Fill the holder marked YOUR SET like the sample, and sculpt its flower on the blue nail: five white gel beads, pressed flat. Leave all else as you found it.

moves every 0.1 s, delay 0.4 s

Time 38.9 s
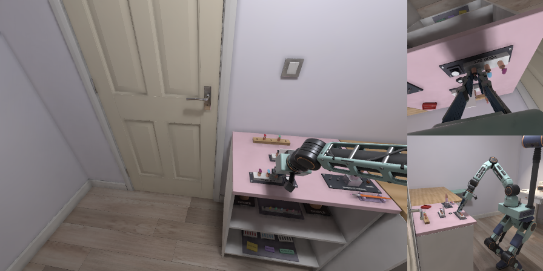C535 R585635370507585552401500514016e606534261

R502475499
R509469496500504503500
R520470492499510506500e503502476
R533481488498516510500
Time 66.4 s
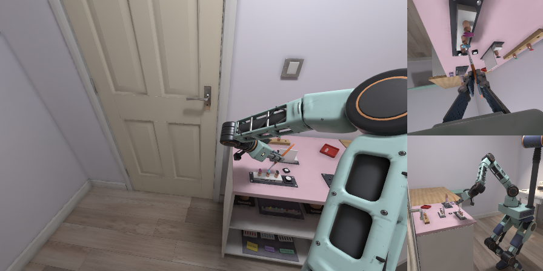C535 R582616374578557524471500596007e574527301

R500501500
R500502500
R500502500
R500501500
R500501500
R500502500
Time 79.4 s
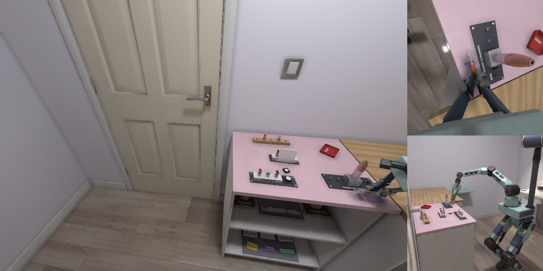C535 R668634346505595531513469594007e622557249

hold
R500500500500500501513
hold
hold
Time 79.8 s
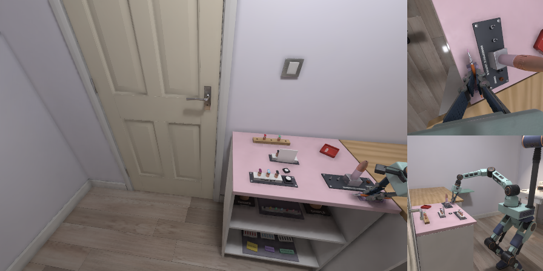C535 R668639346505595531513469594007e624560248

hold
R500499500
R500487500
R500473500
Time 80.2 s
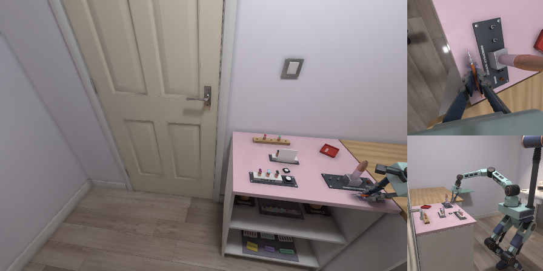C535 R668640346504595531513469594012e624560248

R499459501
R496452502
R489452505500500499500
R483454509501500499540
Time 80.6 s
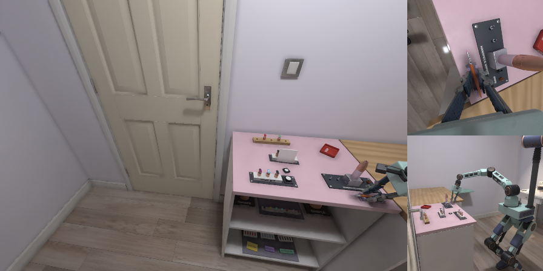C535 R667637346504595531513469594020e623559248

R473462515501500500540
R465472519502500499540
R459485522502500499540e489484502
R457494522502501499540e490487503
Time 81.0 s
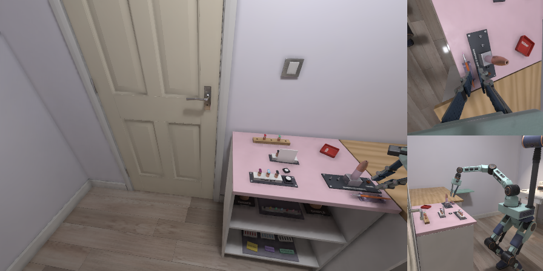C535 R665618347505595531513469594020e619551249

R456503524502500499539
R455508523503500499500
R455511523503500499500
R455512523502500499500
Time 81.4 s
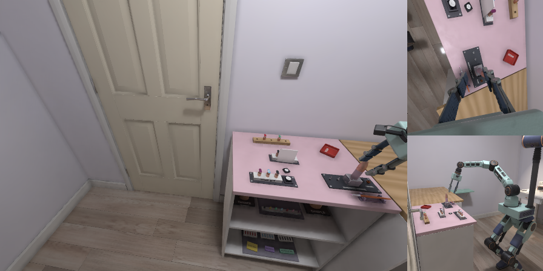C535 R651605355507594533513466593051e613542250

R456512523502500499500
R457511523503500499500e491492517
R457511522503500499500e491493518
R460511521502500499500
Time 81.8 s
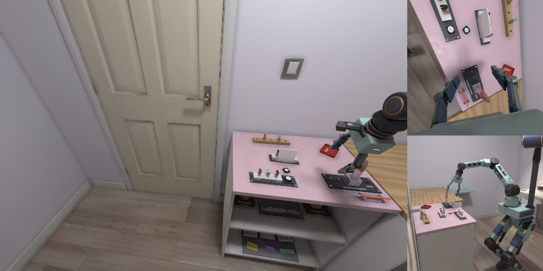C535 R631608365509593537513462592090e608536254

R466509518502500499500
R473507514
R481505509501499500500
R488503506501499500500
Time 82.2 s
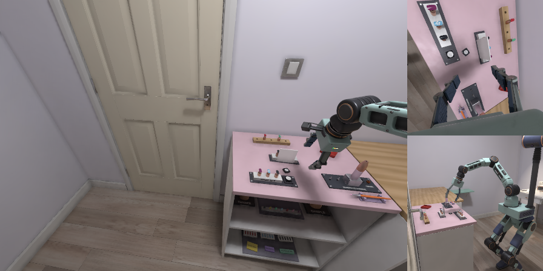C535 R612613375511591540513459590090e603531262

R495501503
R499500501
hold
hold
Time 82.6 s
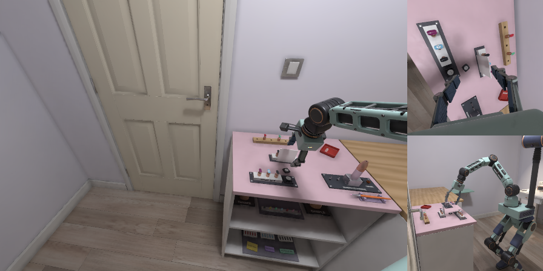C535 R599617382512590541512457590090e599529269

hold
hold
hold
hold
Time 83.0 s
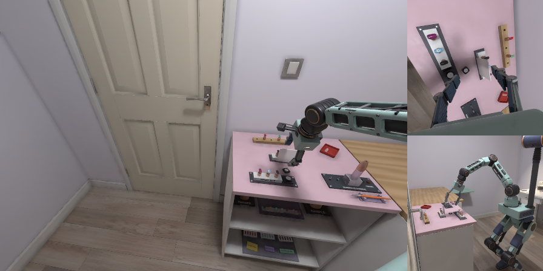C535 R598617383512590542511457589090e599529270

hold
hold
hold
hold
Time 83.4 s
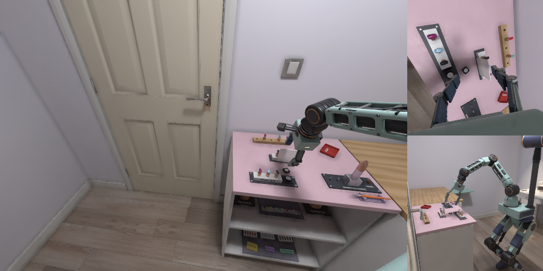C535 R598617383512590542511457589090e599529270

hold
hold
hold
hold
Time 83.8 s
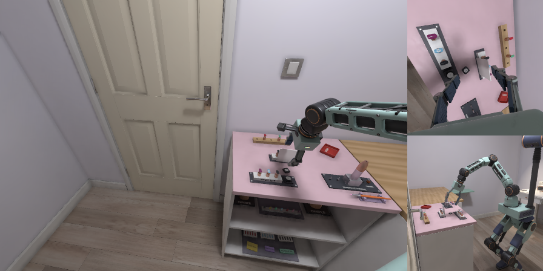C535 R598617383512590542511457589090e599529270

done
